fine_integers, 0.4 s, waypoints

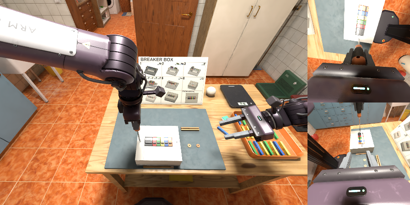R 380 -262 232, 1 86 -51, 100 -1 1, 46. L 401 68 246, 0 0 -100, -100 -7 0, 33. Base. Camera 134 -1 650, 67 1 -74, 1 -100 0
38045,-26216,23227,-16018,-15878,-9181,4627,40105,6845,24556,22961,-21442,29,3262,0,0,0

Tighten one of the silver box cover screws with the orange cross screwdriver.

38050,-26247,23235,-16005,-15890,-9161,4627,40063,6816,24574,30102,-8977,-5,49,4,0,0
